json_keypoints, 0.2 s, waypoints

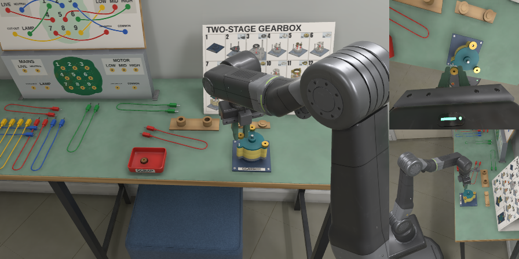R 553 78 123, 0 -1 -100, -8 -100 1, 18. Base. Camera -88 352 861, 68 -15 -71, -29 -95 -8
{"arm": {"points": [553.5, 78.9, 243.2, 554.7, 97.2, 123.1, 551.8, 59.1, 123.4]}, "base": [0.0, 0.0, 0.000]}

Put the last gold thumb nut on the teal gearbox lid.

{"arm": {"points": [554.9, 81.8, 243.4, 553.9, 91.7, 123.4, 554.8, 71.7, 123.4]}}
